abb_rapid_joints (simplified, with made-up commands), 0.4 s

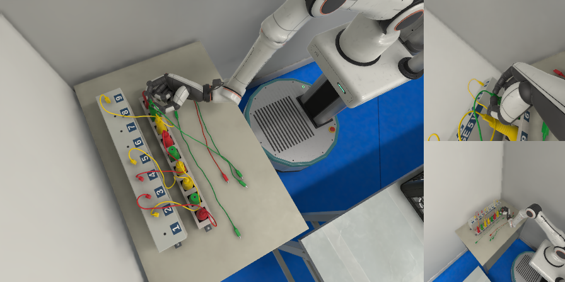R joints 7 62 101 43 -82 105, 825 -131 131, 97 21 -10, 21 -98 -1, 0, tips 25 53 154, 27 80 156, 9 64 89, -14 61 79, -31 59 72. Torso joints 580. Base. Camera 849 273 891, -20 -25 -95, -89 45 7
MoveAbsJ [6.7,61.8,101.2,42.7,-81.7,104.8], v10, fine, tool0;
g_MoveTo 0.0;
Set_thumb [25.2,52.7,154.3];
Set_index [26.7,79.9,156.1];
Set_middle [9.2,64.1,88.8];
Set_ring [-14.2,60.6,79.4];
Set_little [-31.1,59.4,72.4];
Set_torso [579.9];
Set_base [0.0,0.0,0.0];

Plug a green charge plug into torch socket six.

MoveAbsJ [6.6,63.2,100.3,43.1,-82.8,104.0], v30, fine, tool0;
Set_thumb [27.7,74.2,142.7];
Set_index [30.0,59.9,144.1];
Set_middle [9.2,64.2,88.8];
Set_ring [-14.4,61.0,78.9];
Set_little [-30.4,59.4,72.5];
Set_base [0.0,-0.1,0.0];
